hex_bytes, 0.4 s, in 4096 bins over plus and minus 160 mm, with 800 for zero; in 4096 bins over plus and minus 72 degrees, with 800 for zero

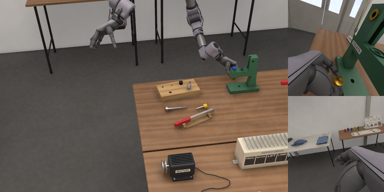R -228 834 1450, -5 71 -70, -98 9 17, 96, tips 15 -12 123, 26 105 124, 5 106 125, -16 106 122, -40 102 103. L 523 1273 1786, 10 63 -77, -96 -14 -24, 8, tips 13 -31 124, 22 -62 126, 5 -45 63, -12 -43 55, -28 -40 51. Base. Camera 1330, -2 62 78, 100 4 0

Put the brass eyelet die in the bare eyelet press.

80080080080080080000080080080080080080080080080080080080080080080094B7B79B983781A7EEFFF800800800800800800800800800800800800800800800800800800
